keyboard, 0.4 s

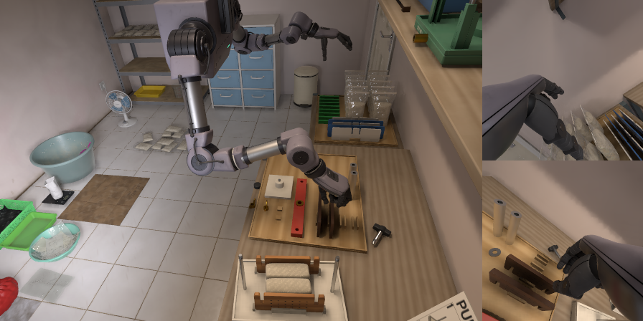R 226 725 712, 0 100 0, 98 0 -21, 22, tips 14 28 125, 22 65 125, 5 65 125, -11 40 66, -27 37 59. L 395 525 1448, 42 90 -9, -88 43 20, 96, tips 15 12 123, 26 -105 124, 5 -106 125, -16 -106 122, -40 -102 103. Base. Camera 872, -5 61 79, 100 8 0

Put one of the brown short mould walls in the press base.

R> d7 f46 w10 x1
